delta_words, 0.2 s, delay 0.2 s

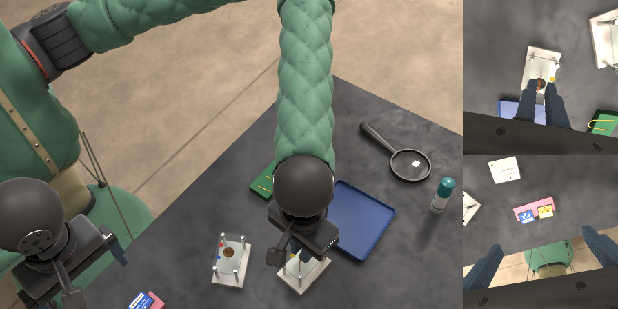R -286 655 268, 0 100 0, -71 0 -71, 110. L 37 782 367, 0 100 0, -70 0 71, 13. Camera 870, -9 80 60, 99 11 0

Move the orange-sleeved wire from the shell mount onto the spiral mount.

R right 0 L right 2 down 15 away 1 tipaway 0 close 1
